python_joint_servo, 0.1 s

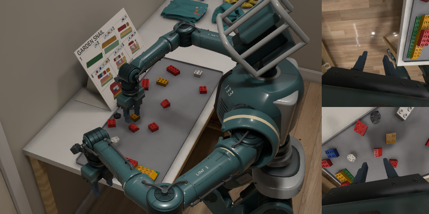R joints 87 24 -95 87 -92 83 -92, 490 -79 91, -1 0 -100, -41 -91 0, 46. L joints 94 61 -96 101 91 -88 13, 461 317 141, 0 1 -100, -45 -89 -1, 46. Torso joints 356. Base. Camera 73 1073 1188, 19 -73 -65, -97 -25 -1
right.servo_j([1.524, 0.420, -1.667, 1.524, -1.603, 1.456, -1.610])
right.gripper.move(0.046)
left.servo_j([1.647, 1.066, -1.673, 1.761, 1.592, -1.532, 0.221])
left.gripper.move(0.046)
torso.move(0.356)
base.move(0.000, 0.000, 0.000)

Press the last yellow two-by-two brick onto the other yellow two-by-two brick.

right.servo_j([1.496, 0.540, -1.684, 1.524, -1.630, 1.425, -1.655])
